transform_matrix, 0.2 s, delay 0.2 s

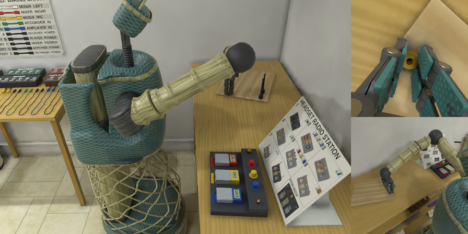R 537 305 31, 0 0 -100, -4 100 0, 17. Base. Camera 388 -1216 901, -9 82 -57, 100 8 -5
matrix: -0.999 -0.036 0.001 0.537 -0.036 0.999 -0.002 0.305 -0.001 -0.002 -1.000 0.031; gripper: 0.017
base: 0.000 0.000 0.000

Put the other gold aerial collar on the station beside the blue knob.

matrix: -0.999 -0.035 0.002 0.538 -0.035 0.999 -0.002 0.288 -0.002 -0.002 -1.000 0.062; gripper: 0.009
